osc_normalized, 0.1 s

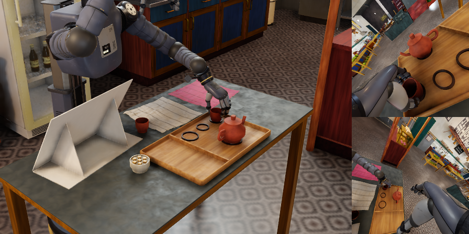R 430 -156 1351, 3 3 -100, 70 71 5, 96, tips 15 -12 123, 21 106 124, 4 106 125, -13 107 122, -28 104 102. L 566 132 848, 6 -1 -100, -97 24 -6, 49, tips 15 -14 124, 21 -78 125, 4 -78 125, -13 -72 122, -28 -74 109. Base. Camera 1082 -1489 1710, -36 81 -46, 92 40 0

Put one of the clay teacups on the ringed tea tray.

[0.000, 0.000, 0.000, 0.000, 0.000, 0.000, -1.00, 0.000, 0.000, 0.000, 0.000, 0.000, 0.000, 0.000, 0.000, 0.000, 0.000, 0.000, 0.000, 0.000, 0.000, 0.000, 0.000, 0.000, 0.000, 0.000, 0.000, 0.000, -0.09, 0.000, 0.008, 0.000, 0.001, -0.008, 0.000, 0.000, -0.008, 0.000, 0.000, -0.013, 0.000, 0.000, -0.012, 0.000, 0.000, 0.000, 0.000]
